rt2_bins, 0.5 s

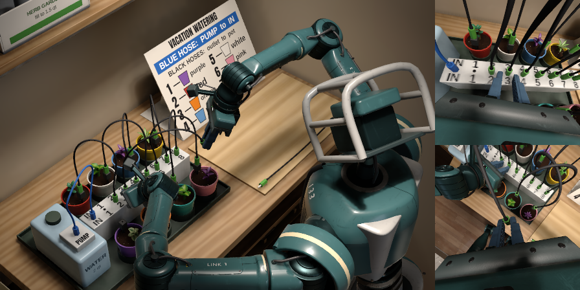R 441 -12 295, 27 22 -94, 62 -78 0, 14. L 611 104 122, 71 -24 -66, -31 -95 1, 22. Base. Camera -226 1053 1488, 37 -62 -69, -86 -52 1

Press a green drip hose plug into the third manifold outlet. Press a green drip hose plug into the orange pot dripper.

0 147 176 113 151 101 83 255 66 174 150 131 136 125 205 128 128 128
